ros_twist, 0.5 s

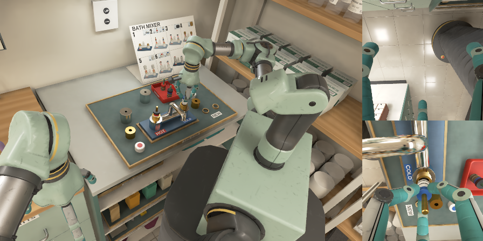R 364 -414 141, -1 0 -100, 46 -89 0, 18, tips 0 -14 146, 15 9 146, -17 10 146. L 379 247 271, 0 0 -100, 0 -100 0, 142, tips 0 82 147, 71 -41 147, -71 -41 147. Base. Camera 115 401 818, 21 -69 -69, -90 -42 14

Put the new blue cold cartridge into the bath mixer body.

right_twist: {linear: {x: 0.001, y: 0.000, z: -0.021}, angular: {x: 0.00, y: 0.00, z: 0.00}}
right_gripper: {position: 0.003}
right_thumb: {thumb_x: 0.000, thumb_y: 0.000, thumb_z: 0.000}
right_index: {index_x: 0.000, index_y: 0.000, index_z: 0.000}
right_middle: {middle_x: 0.000, middle_y: 0.000, middle_z: 0.000}
left_twist: {linear: {x: 0.000, y: 0.000, z: 0.000}, angular: {x: 0.00, y: 0.00, z: 0.00}}
left_gripper: {position: 0.142}
left_thumb: {thumb_x: 0.000, thumb_y: 0.000, thumb_z: 0.000}
left_index: {index_x: 0.000, index_y: 0.000, index_z: 0.000}
left_middle: {middle_x: 0.000, middle_y: 0.000, middle_z: 0.000}
cmd_vel: {linear: {x: 0.000, y: 0.000}, angular: {z: 0.000}}
